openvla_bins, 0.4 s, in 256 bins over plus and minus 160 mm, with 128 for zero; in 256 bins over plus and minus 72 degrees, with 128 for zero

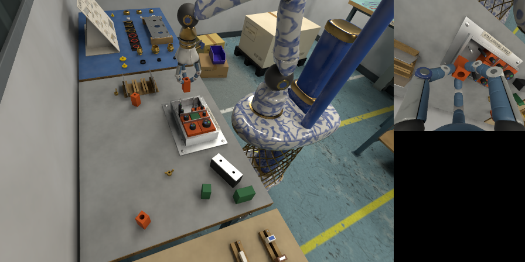R -45 -221 888, -7 64 77, 36 74 -58, 25, tips 0 -17 145, 20 9 146, -21 9 146. Base. Camera 705, 7 -64 -77

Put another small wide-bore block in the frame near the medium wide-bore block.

122 181 86 128 128 129 19 128 128 128 128 128 128 128 128 128 128 128 128
